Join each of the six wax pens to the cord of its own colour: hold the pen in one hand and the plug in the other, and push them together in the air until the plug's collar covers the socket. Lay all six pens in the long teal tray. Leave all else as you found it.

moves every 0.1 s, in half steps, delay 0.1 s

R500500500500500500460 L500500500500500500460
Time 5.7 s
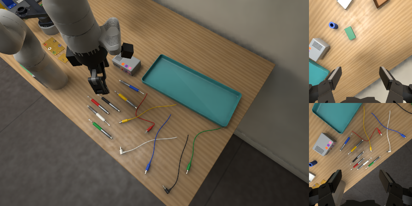C566 R459608314500600500512500401085e399488346 L454614424500600500488500599085e407501478

R504520501500508502460 L496508491500490502460
R513550501499522506460 L489518476504474507460
R519572502500534510460 L478526464505460511500
R521576503500544510476 L474526459503452514461
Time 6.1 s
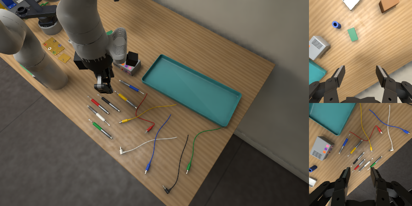C566 R461616315496600500501500400045e406489346 L453617421496600501474498597062e409503475

R521576502503550512500 L474524455503448514500
R521576502503552514500 L470522449502444516500
R521576502505552511500 L471518441500444516500
R523576503506550509500e602556498 L476518440497444515500
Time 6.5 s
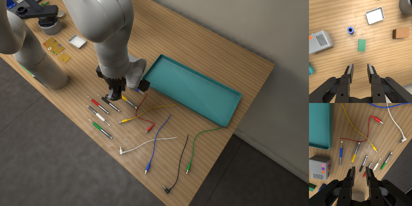C566 R466633315487599505463500407026e430497348 L446621410485599499438491578034e412509466

R525568501506540507500e593560506 L479516431495444515500
R527554500505528505500e576554512 L486512427493444514500
R521534502503518503500e552540511 L489510424493446514500
R513518501502510502500e527524510 L496508419490444512500
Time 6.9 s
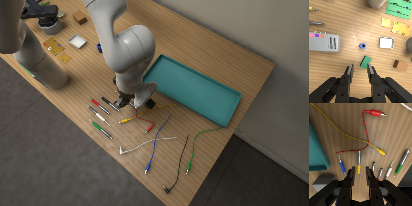C566 R471647315484598512439500421026e451510349 L442625394476596487412484545034e414514459

R505508503502504500500e512510508 L507510419488444511500
R502502500 L516506416486444511500
L523506417488444509500
L533504417487444507500e493514477
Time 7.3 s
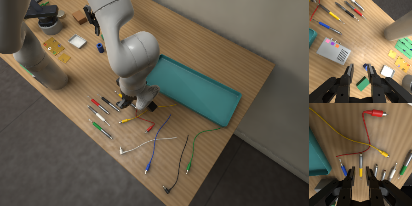C566 R472648316484598513436500423026e455513351 L444627376477592470403477505034e416518454

L541502417485444505500e493514477
L553504425484442503500e493514479
L560502427484442502500e491512479
L567500432484444502500e489514476
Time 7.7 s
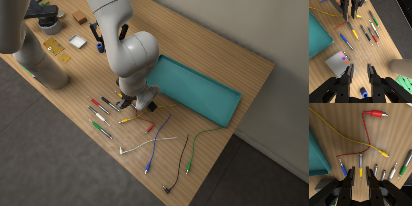C566 R472648316484598514436500423026e455513350 L456628356492587451413471461034e414523447

L573500441484444500500
L579502450485444497500
L579502458485446495500
L577500467487450495500
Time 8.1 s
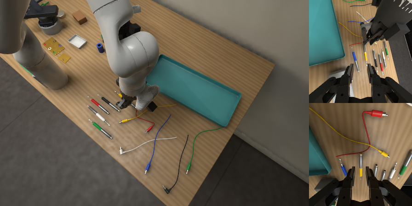C566 R472648316484598514436500423026e455513350 L470628345512582444433465435034e412527442

L572500476489454494500
L563500480490460494500
L556502486492464493500
L554504492492468493500
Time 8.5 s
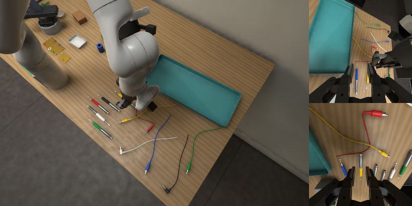C566 R472648316484598514436500423026e455513350 L486629339534576446459460418034e406535432

L550502495494470493500
L546502496494472493500
L539504493495474495500
L540506495497476495500
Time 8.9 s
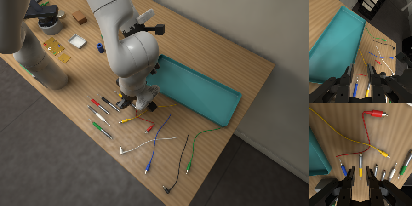C566 R472648316484598514436500423026e455513350 L495629338547573450474457413034e402540426

L530506497497482495500
hold
hold
hold
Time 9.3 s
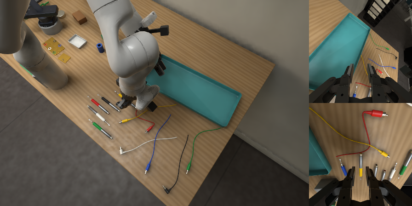C566 R472648316484598514436500423026e455513350 L500630338553571454483456412034e399548421

hold
R500526500 L500498500500498500500
R498550502
R495554503 L500502500
R500540500
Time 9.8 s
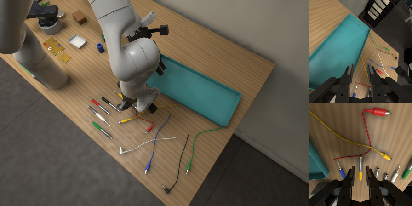C566 R472655316484598514437500423026e460518349 L500630338554571454483456412034e399548420

R498524498
R500506500
hold
hold
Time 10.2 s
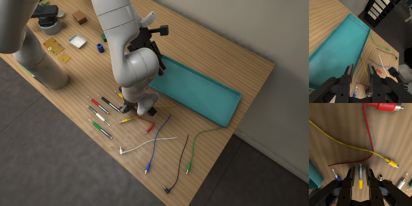C566 R472659316484598514436500423026e462519348 L500630338554571454483456412034e399548420

R500500500500500500474
hold
hold
hold
hold
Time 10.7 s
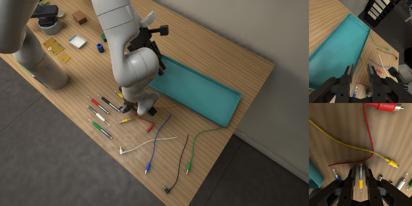C566 R472659316484598514436500423012e461519348 L500630338554571454483456412034e399548420

hold
R500496500
R504470501500498498500
R513446501503494495500 L496502499
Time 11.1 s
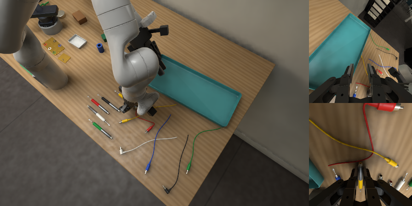C566 R471658316484598514437500423011e461519348 L500630338554571454483456412034e399548420

R542446505514484491500 L481512496
R568464512526472486500 L462526494
R578482511533466482500 L452538488
R576496512535466482500 L458542487
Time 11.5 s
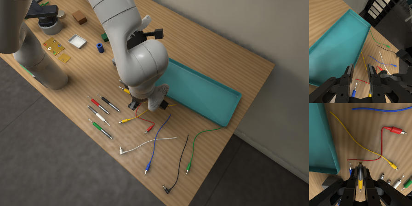C566 R483648318489597524450516415011e457515345 L495634337554571454483456412034e396548420

R577500514537466484500 L479540486
R578498518536466488500 L501528487
R564486529531472491500 L508512492
R544474541523480493500
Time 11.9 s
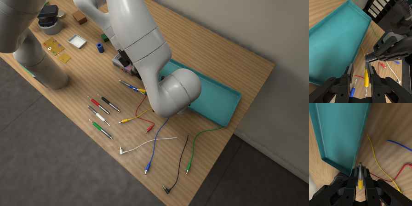C566 R499647321490588545476542412011e464524329 L491641334554571454483456412034e392552416

R519470539513488495500
R497478531
R494486518 L500500500
hold
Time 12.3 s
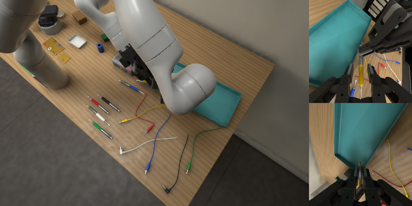C566 R502641329488585552484550415011e464525327 L491641334554571454483456412034e393553416

hold
hold
L500500500500500500466
hold
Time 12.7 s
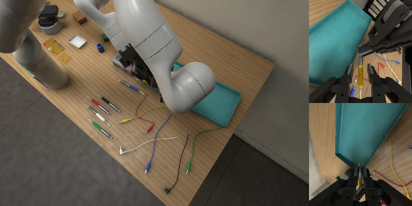C566 R502641329488585552484550415011e464525327 L491641334554571454483456412034e393553416

hold
hold
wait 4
R500500500500500500515
hold
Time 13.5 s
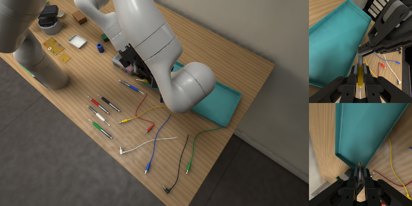C566 R502641329488585552484550415011e464525327 L491641334554571454483456412011e393553416

hold
hold
hold
hold
R503488493
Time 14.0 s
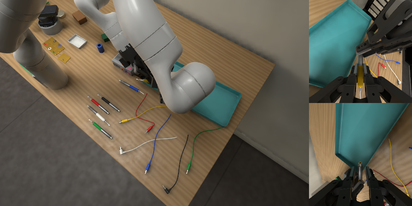C566 R502641329488585552484550415026e464525327 L491641334554571454483456412011e393553416

R510468479498500500500
R502464454492492500500
R479486431482480502500
R453512424472472504500
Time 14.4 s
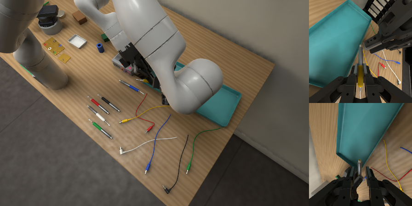C566 R503636324487586549486547413026e463523327 L491641334554571454483456412011e393553416

R435526439466468501500
R425532455463464500500 L487500499
R420532462463464498500e481468588 L466500495e466494493
R421530466466466495500e482474596 L445498492e449492491
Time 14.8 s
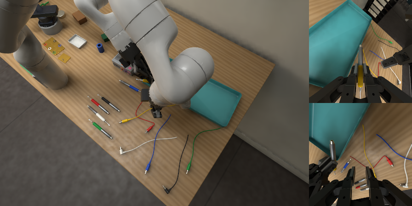C566 R490641310478595524507526404026e460519334 L491642334554571454483456412011e392552416

R426528469470472494500e478478579 L437498491
R432526472474478495500e483486561 L443498494
R448520479483484498500e488490539 L456500495
R464512485489490498500 L471502496
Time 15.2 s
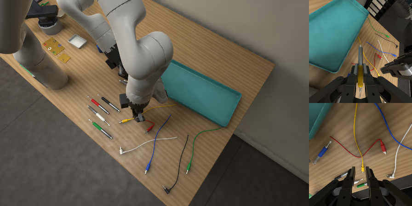C566 R474647303479598499528505404026e456514350 L478641332554571454483456412011e381550415

L485500499
R496502501
R498500500
hold
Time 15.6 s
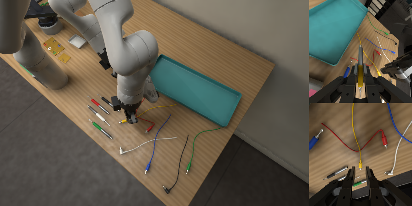C566 R469649301481598493533500405026e455513352 L474641332554571454483456412011e377550414

hold
R487524495500502500500
R473544490
R475550491500502500500
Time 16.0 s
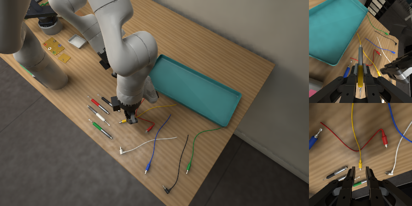C566 R468651301481598493532500405026e456514351 L474641332554571454483456412011e377550414

R491540498
R496524499500502500500
hold
hold
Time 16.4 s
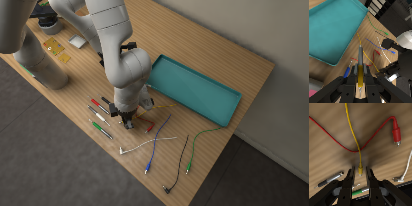C566 R465659299480598494531500405026e460518348 L474641332554571454483456412011e378550414

hold
R500500500500500500474
hold
hold
hold
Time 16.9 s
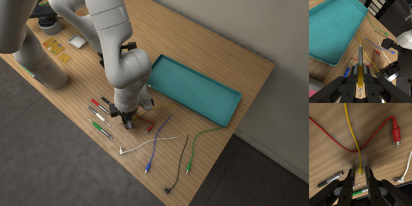C566 R465659299480598494531500405016e460518347 L474641332554571454483456412011e378550414

hold
hold
R502484502
R505454503500504500500
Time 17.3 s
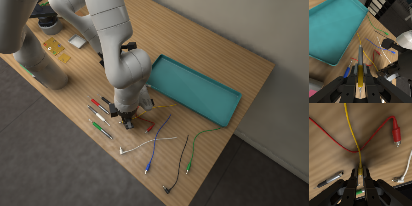C566 R465659299480598494531500405010e460518347 L474641332554571454483456412011e378550414

R526438515500510500500
R552446531500520502500
R574460545500528502500
R583474551500534502500
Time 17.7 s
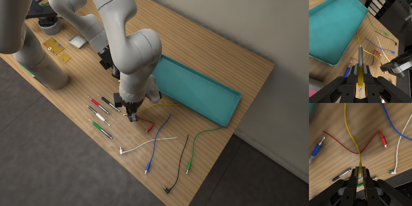C566 R473647304480598496520500402010e456514354 L474641332554571454483456412011e378550414

R587484552500536502500
R590486554502536500500 L500500500
R584486555502532500500
R576488555502526500500
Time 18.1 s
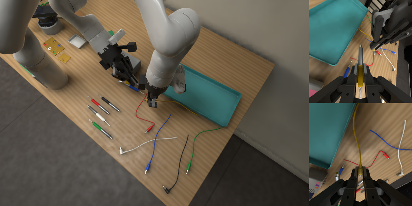C566 R492642316479598501493499400010e461521361 L474641332554571454483456412011e377550414

R548492549502518500500
R509496539502510500500
R489500523
R492498510
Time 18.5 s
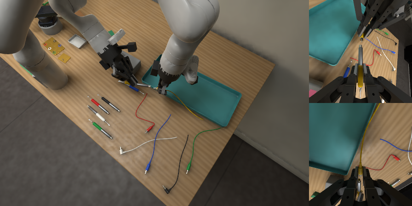C566 R499641326480598504482500402010e463524367 L474641332554571454483456412011e378550414

hold
R500500502
hold
hold
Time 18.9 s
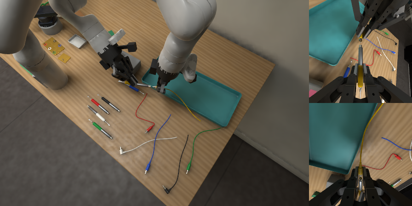C566 R499640326480598504482500402010e462523367 L474641332554571454483456412011e378550414

R498500500
R494502501
R492500502
R490500502
R488500503
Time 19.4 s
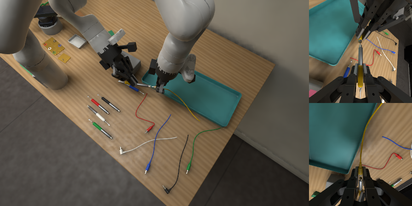C566 R497641326480598504482500402010e462523367 L474641332554571454483456412011e377550414

R486500503
R484500503
R486500503
R492500502
